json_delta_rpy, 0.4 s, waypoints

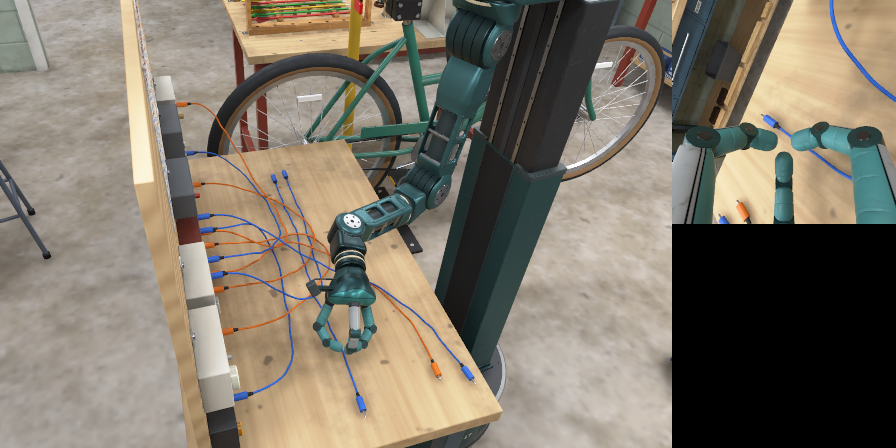R 488 316 67, 32 64 -70, -14 -69 -71, 16, tips 0 -16 137, 15 8 136, -14 8 137. Base. Camera 796 858 938, -33 -67 -66, -91 41 5

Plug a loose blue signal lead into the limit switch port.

{"arm": {"position": {"x": -8.8, "y": 30.3, "z": -28.1}, "rotation": {"roll": -9.5, "pitch": 10.6, "yaw": 11.2}, "thumb": {"thumb_x": 0.0, "thumb_y": -0.3, "thumb_z": -0.6}, "index": {"index_x": -0.2, "index_y": 0.4, "index_z": -0.1}, "middle": {"middle_x": 0.0, "middle_y": -0.2, "middle_z": 0.1}}}
